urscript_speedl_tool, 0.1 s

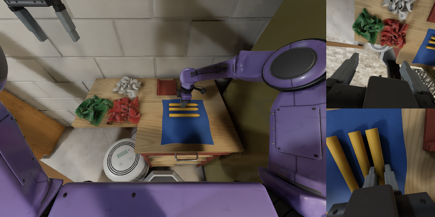R 123 537 421, -1 100 0, 0 0 100, 20. L -332 145 386, 0 100 0, 100 0 0, 94. Base. Head 0 54. Camera 1411, 0 81 58, 100 0 0

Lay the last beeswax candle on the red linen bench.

speedl(in_tool([0.000, -0.021, 0.000, 0.00, 0.00, 0.00]), a=5) # right
rq_move(210) # right
speedl(in_tool([0.000, 0.000, 0.000, 0.00, 0.00, 0.00]), a=5) # left
rq_move(0) # left
set_base([0.000, 0.000, 0.00])
set_head([0.00, 0.00])
